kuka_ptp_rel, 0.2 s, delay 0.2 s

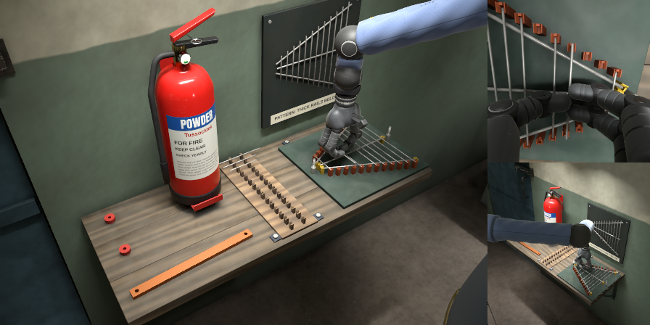R joints 64 92 -90 96 -66 -1 39, 463 -804 51, -3 2 -100, 58 81 -1, 0, tips 0 -9 158, 15 9 160, -15 9 159. Torso joints 726. Base. Camera 289 333 925, 31 -71 -63, -92 -39 -2

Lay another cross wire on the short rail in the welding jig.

PTP_REL {A1 -0.28, A2 -0.24, A3 -0.16, A4 -0.27, A5 0.45, A6 -0.02, A7 -0.05}
